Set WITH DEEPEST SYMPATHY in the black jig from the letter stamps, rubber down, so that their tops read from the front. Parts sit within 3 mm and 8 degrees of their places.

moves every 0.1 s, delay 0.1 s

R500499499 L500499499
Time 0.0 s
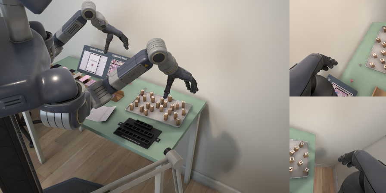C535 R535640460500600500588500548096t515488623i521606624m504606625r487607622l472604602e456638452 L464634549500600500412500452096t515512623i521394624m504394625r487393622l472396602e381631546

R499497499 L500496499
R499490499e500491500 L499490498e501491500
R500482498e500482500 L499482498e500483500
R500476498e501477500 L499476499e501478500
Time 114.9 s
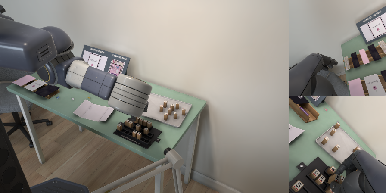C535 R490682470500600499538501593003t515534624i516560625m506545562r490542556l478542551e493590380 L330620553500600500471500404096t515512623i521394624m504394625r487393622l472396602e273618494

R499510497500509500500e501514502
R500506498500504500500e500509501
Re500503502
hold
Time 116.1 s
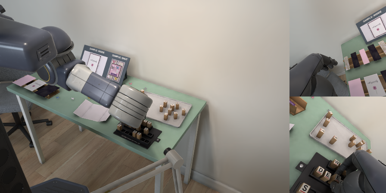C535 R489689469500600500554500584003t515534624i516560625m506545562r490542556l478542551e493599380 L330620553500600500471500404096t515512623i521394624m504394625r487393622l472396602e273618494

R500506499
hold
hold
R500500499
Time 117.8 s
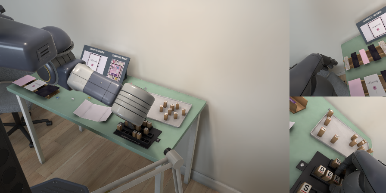C535 R489690469501600500554500584010t515529624i516565625m506543569r490541561l478540556e494598382 L330620553500600500471500404096t515512623i521394624m504394625r487393622l472396602e273618494

R506474504500504500500m500500502l500500502e505475507
R515480511500509500500m500500502r500500502e509484513
R525490518501514500500r500500502e512499521
R531496523500517500500m500500502l501500501
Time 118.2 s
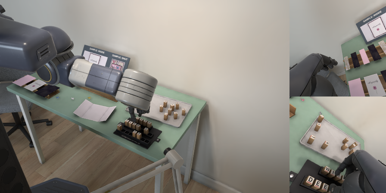C535 R494681473500600500562500578010t515529624i516565625m507543572r490541563l478540558e497589386 L330620553500600500471500404096t515512623i521394624m504394625r487393622l472396602e273618494

R534499525500519500500m500500502r500500502
R535500526500519500500
R534499525500519500500l500499501e510519528
R534499525500519499500e509518529
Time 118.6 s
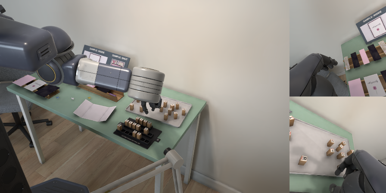C535 R509681484500600499581501558010t515529624i516565625m507543573r490541565l479540559e503593398 L330620553500600500471500404096t515512623i521394624m504394625r487393622l472396602e273618494

R534500525500519499500e509514534
R534500525500519499500e508510537
R534499526501520499500e506508538
R535500525501520499500e504507540
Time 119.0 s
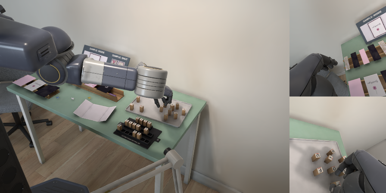C535 R524681496500600499595500532010t515529624i516565625m507543574r490541566l479539560e506599412 L330620553500600500471500404096t515512623i521394624m504394625r487393622l472396602e273618493

R534501525500519500500
R533502524500518500500
R529504521500516499500
R520507514500511499500
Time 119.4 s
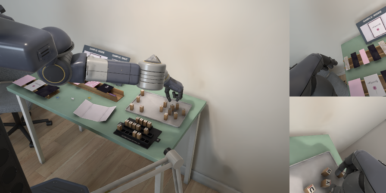C535 R538682507499600500600501504010t515529624i516565625m507543574r490541566l479539560e506603430 L330620553500600500471500404096t515512623i521394624m504394625r487393622l472396602e273618494

R512508508500506499500
R505505503500503499500
hold
hold
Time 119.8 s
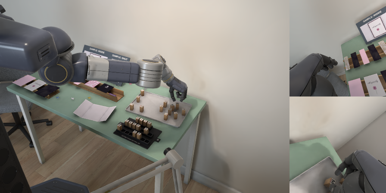C535 R543685511500600499600500495010t515529624i516565625m507543574r490541566l479539560e505607438 L330620553500600500471500404096t515512623i521394624m504394625r487393622l472396602e272618494

R500507498
R500514498
R499516499e497507504
R500513500e497505504
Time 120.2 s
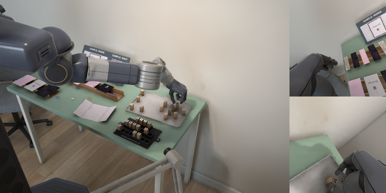C535 R543689511500600499600500495010t515529624i516565625m507543574r490541566l479539560e504609439 L330620553500600500471500404096t515512623i521394624m504394625r487393622l472396602e272618494

R500508500e498504503
Re499502501
R499499499
hold
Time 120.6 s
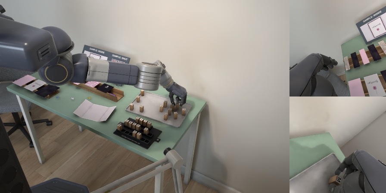C535 R543692511500600499600500495010t515529624i516565625m507543574r490541566l479539560e503610440 L330620553500600500471500404096t515512623i521394624m504394625r487393622l472396602e272618493

hold
hold
hold
Rt500504500i500497500
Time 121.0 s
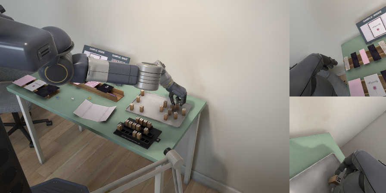C535 R543692511500600499600500495010t515529624i516565625m507543574r490541566l479539560e503610440 L330620553500600500471500404096t515512623i521394624m504394625r487393622l472396602e272618493

hold
Ri500497500
Rt500503500i500496500
Rt500503500
Rt500501500i499500500
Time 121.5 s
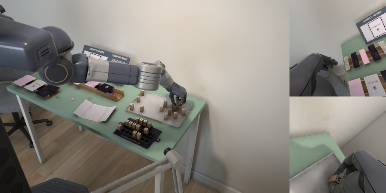C535 R543692511500600499600500495005t515533624i516562625m507543574r490541566l479539560e503610440 L330620553500600500471500404096t515512623i521394624m504394625r487393622l472396602e272618493

Rt500503499i500497499
Rt500507498i501493498m500500498r500500498l500500498
Rt501510497i502489497m500500497r500500497l501500497
Rm500500497
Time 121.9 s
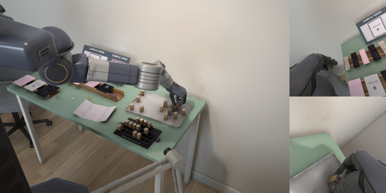C535 R543692511500600499600500495003t515534624i516561625m507543573r490541565l479539559e503610440 L330620553500600500471500404096t515512623i521394624m504394625r487393622l472396602e272618493

Rt501511497m500500497r500500497l501501497
Ri501490497m500500497r499500497e498508497
Rm500500497l500500498e496516495
R500497499m500500497r500500497l500500498e496515495
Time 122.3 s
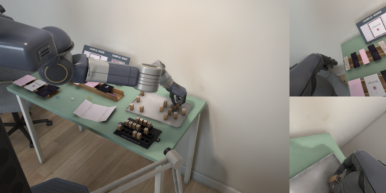C535 R543692511500600499600500495003t515534624i516560625m507544569r490540561l479540555e503611439 L330620553500600500471500404096t515512623i521394624m504394625r487393622l472396602e272618493

R500490499e498507495
R499483499500499500500m500500497r500501497l500501498
R497473497501496500500
R493470494501492500500m500500497l500501498
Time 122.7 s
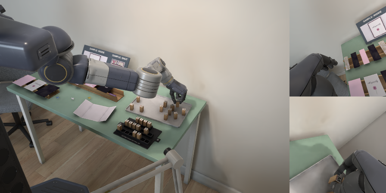C535 R542687511500600499600500497003t515534624i516560625m507544566r490541558l479540553e503615437 L330620553500600500471500404096t515512623i521394624m504394625r487393622l472396602e272618493

R485478488500483500500
R478489483500474500500m500501498r500501499l500501499e503491459
R474496479500469500500e500490453
R472499477500466500500e496491451
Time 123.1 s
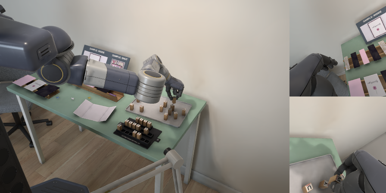C535 R536679505501600500596499526003t515534624i516560625m507544563r490542557l478541551e505610423 L330620553500600500471500404096t515512623i521394624m504394625r487393622l472396602e272618493

R471500477500465501500r500501499e493490453
R471500477500465501500e492483457
R471499477500465500500e492476464
R471499477500466500500e493469472
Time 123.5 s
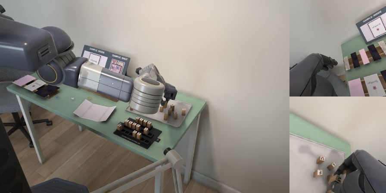C535 R523679495501600500570500571003t515534624i516560625m507545563r490543556l478542551e503605403 L330620553500600500471500404096t515512623i521394624m504394625r487393622l472396602e273618493

R471500477500466501500e495462481
R472500478500467501500
R478499482500473501500
R484499485500478500500
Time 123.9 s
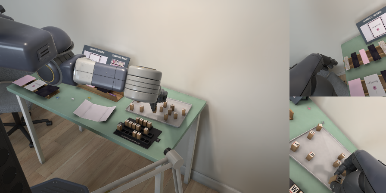C535 R511679485501600500528500596003t515534624i516560625m507545563r490543556l478542551e500589393 L330620553500600500471500404096t515512623i521394624m504394625r487393622l472396602e273618494

R485500487500479500500e493506485
R479500484500475500500e487527474
R474500480500469501500e483538471
R471500478500465501500e483534475
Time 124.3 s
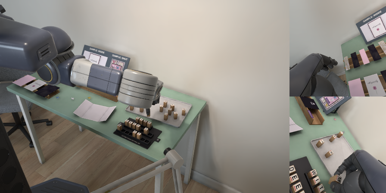C535 R503679478501600500493500600003t515534624i516560625m507545563r490543556l478542551e497589387 L330620553500600500471500404096t515512623i521394624m504394625r487393622l472396602e273618494

R471500477500464500500e488524486
R471502477500464500500e495511495
R471504477500464500500e500504501
R472508478500466500500e502505504
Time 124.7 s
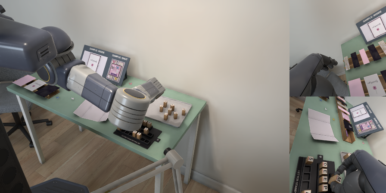C535 R491679469500600501444499583003t515534624i516560625m507545563r490543556l478542551e492599379 L330620553500600500471500404096t515512623i521394624m504394625r487393622l472396602e273618494

R474512479499469500500e504507507
R482514484499477500500e504508507
R490515491500487500500e503508506
R496511496500495500500
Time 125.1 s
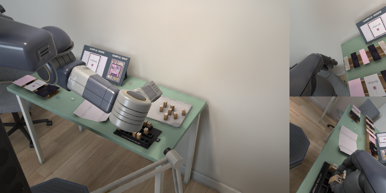C535 R481684461500600501416500554003t515534624i516560625m507545563r490543556l478542551e492602381 L330620553500600500471500404096t515512623i521394624m504394625r487393622l472396602e273618493

hold
hold
R500503500
R500506500500501500500
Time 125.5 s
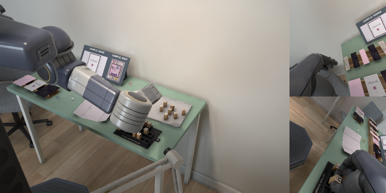C535 R481687461500600501415500552003t515534624i516560625m507545563r490543556l478542551e493603382 L330620553500600500471500404096t515512623i521394624m504394625r487393622l472396602e273618493

R499507500
R500508499
R500508499
R500506499
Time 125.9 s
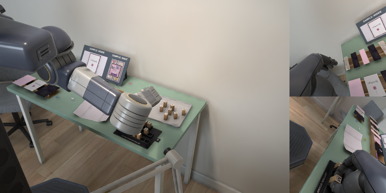C535 R481690461500600500415500553003t515534624i516560625m507545563r490543556l478542551e493605382 L330620553500600500471500404096t515512623i521394624m504394625r487393622l472396602e273618493

R499503499
hold
hold
hold
R500500500t501505499i501495499
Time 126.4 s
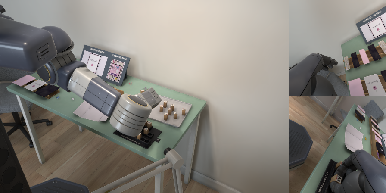C535 R481692461500600501415500553003t515534624i516560625m507545563r490543556l478542551e492607382 L330620553500600500471500404096t515512623i521394624m504394625r487393622l472396602e273618493

Rt501500500i500499500
R500499499t500498500i500501500
Rt500497500i500503500
Rt500497500i500504500
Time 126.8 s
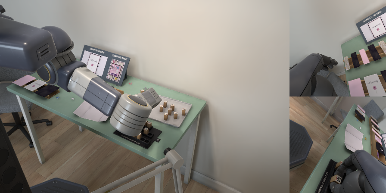C535 R481691461500600500415500553006t515532624i515561626m507545563r490543556l478542551e492607382 L330620553500600500471500404096t515512623i521394624m504394625r487393622l472396602e273618493

hold
Rt500498500m500500502r500498503l500499503
Rm500498507r500498506
Rt500499500m499499509r500498506l501498506
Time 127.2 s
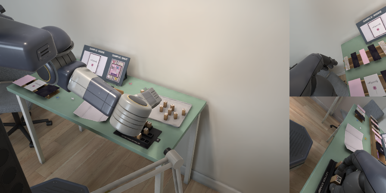C535 R481691461500600501415500553010t515529624i515565626m507545564r490541557l478541553e492607382 L330620553500600500471500404096t515512623i521394624m504394625r487393622l472396602e273618493

Rt500499500r500500503
R500497500m500500504r500500502l500500503
R500491500m500500502r500500502l500500502
R503484502500501500500m500500502r500499503
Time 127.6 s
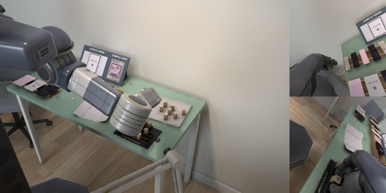C535 R481691461500600500415500553011t515529624i516565626m506543572r490541563l478540558e492606382 L330620553500600500471500404096t515512623i521394624m504394625r487393622l472396602e273618493

R508478506500503500500r500500502e504487502
R518478514500505500500r500500502l501500501e509487509
R529484523500508500500m500500501
R537491529500511500500
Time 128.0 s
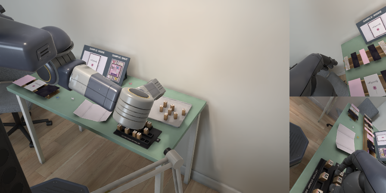C535 R487682465500600500418500558011t515528624i516565626m506543574r490540565l479539559e494602383 L330620553500600500471500404096t515512623i521394624m504394625r487393622l472396602e273618493

R539496531500512500500e514503525
R540499532500512500500e514504528
R541499532500512500500e513505530
R540499531501512499500e512505531
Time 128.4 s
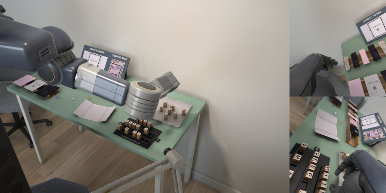C535 R504681480499600500430500571011t515528624i516565626m506543574r490540566l479539559e500603394 L330620553500600500471500404096t515512623i521394624m504394625r487393622l472396602e273618494

R540499531501511499500e510504531
R540500532500511499500e509506535
R540501532500512499500e508506538
R538503530500512499500e505506537
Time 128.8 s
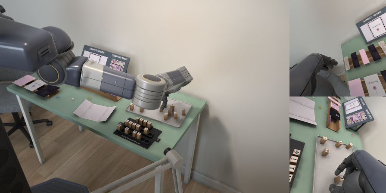C535 R521681494499600500443500582011t515528624i516565626m506543574r490540566l479539559e504605409 L330620553500600500471500404096t515512623i521394624m504394625r487393622l472396602e273618494

R536505527501511499500e504507539
R528506521501508499500
R516508512500505499500
R507507505
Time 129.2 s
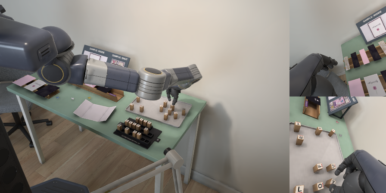C535 R535683506499600500456500590011t515528624i516565626m506543574r490540566l479539559e506608425 L330620553500600500471500404096t515512623i521394624m504394625r487393622l472396602e273618493

hold
hold
hold
hold
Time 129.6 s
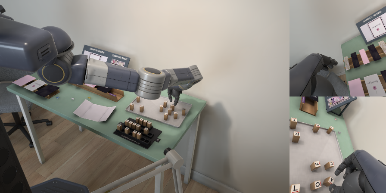C535 R536685506500600500456500590011t515528624i516565626m506543574r490540566l479539559e505609428 L330620553500600500471500404096t515512623i521394624m504394625r487393622l472396602e272618493

R499507499
R499515499
R498517500
R499513500
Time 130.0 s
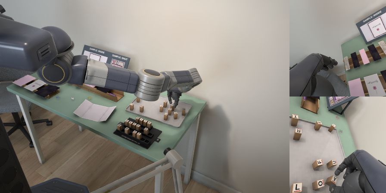C535 R536689506500600500456500590011t515528624i516565626m506543574r490540566l479539559e505612428 L330620553500600500471500404096t515512623i521394624m504394625r487393622l472396602e273618493

R500507499
hold
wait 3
Rt500504500i500495500
Rt500505500i500494500
